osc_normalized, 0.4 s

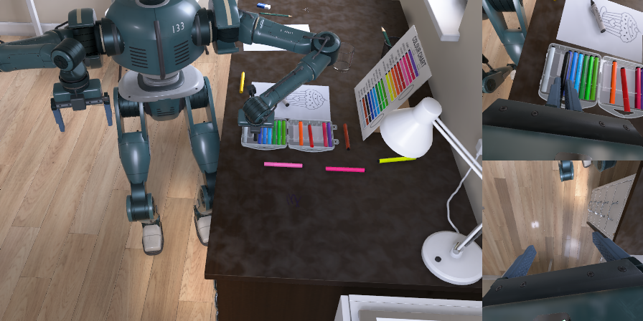R 400 -221 1064, -1 -1 -100, 0 100 -1, 110. L 233 280 831, -58 16 -80, 28 96 0, 10. Base. Camera 1496 -50 1937, -70 16 -70, 21 98 1

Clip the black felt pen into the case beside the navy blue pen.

[0.000, 0.000, 0.000, 0.000, 0.000, 0.000, -1.00, -0.003, -0.009, -0.008, -0.006, -0.003, 0.006, 0.87, 0.000, 0.000, 0.000]
